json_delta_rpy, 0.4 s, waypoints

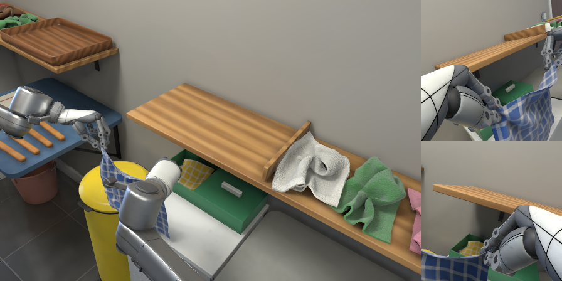R 570 -65 1010, 26 48 -84, 91 15 37, 0, tips 18 45 133, 27 52 135, 6 47 134, -12 47 60. L 547 160 1010, 15 -49 -86, -87 35 -35, 0, tips 18 -45 135, 28 -54 136, 8 -51 135, -11 -47 60. Base. Camera 162 -572 1637, 62 51 -60, 67 -74 7

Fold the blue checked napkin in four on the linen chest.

{"right": {"position": {"x": 5.6, "y": 0.3, "z": -9.5}, "rotation": {"roll": 0.1, "pitch": -2.7, "yaw": -1.8}, "thumb": {"thumb_x": 1.8, "thumb_y": 18.6, "thumb_z": -7.4}, "index": {"index_x": -4.5, "index_y": -10.2, "index_z": -4.5}, "middle": {"middle_x": -0.2, "middle_y": -5.9, "middle_z": -3.5}, "ring": {"ring_x": 0.0, "ring_y": 0.1, "ring_z": 0.0}}, "left": {"position": {"x": 6.5, "y": 0.1, "z": -10.5}, "rotation": {"roll": -1.2, "pitch": -3.6, "yaw": 3.2}, "thumb": {"thumb_x": 2.0, "thumb_y": -23.0, "thumb_z": -10.0}, "index": {"index_x": -5.7, "index_y": 13.5, "index_z": -5.5}, "middle": {"middle_x": -2.6, "middle_y": 10.5, "middle_z": -6.2}, "ring": {"ring_x": 0.0, "ring_y": -0.1, "ring_z": 0.0}}}
